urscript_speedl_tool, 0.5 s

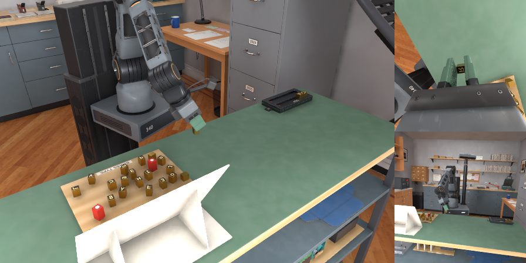R -7 480 852, 46 87 17, 35 0 -94, 19. Base. Camera 1442, -1 51 86, 100 2 0

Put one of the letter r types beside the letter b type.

speedl(in_tool([0.231, -0.093, 0.134, 0.07, 0.00, -0.13]), a=5)
rq_move(255)
set_base([0.000, 0.000, 0.000])
